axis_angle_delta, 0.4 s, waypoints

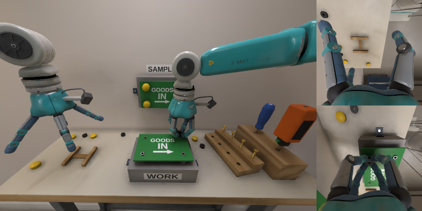R 459 -74 110, -1 0 -100, -70 72 0, 15, tips 0 -14 123, 14 0 123, 0 14 123, -14 0 122. L 405 257 149, 0 0 -100, -71 -70 0, 124, tips 0 69 123, 92 0 112, 0 -68 123, -96 0 109. Base. Head 0 25. Camera 168 0 347, 91 0 -42, 0 -100 0

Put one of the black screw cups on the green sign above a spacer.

right position: 0.0 0.0 -1.3; gripper: 0.0; thumb: 0.0 0.8 -0.4; index: -1.2 0.0 -0.6; middle: 0.0 -1.2 -0.6; ring: 1.1 0.0 -0.6
left gripper: 12.3; thumb: 0.0 0.0 0.0; index: 0.4 0.0 -0.4; middle: 0.0 0.0 0.0; ring: 0.0 0.0 0.0
base: 0.0 0.0 0.0
head: -0.1 0.0
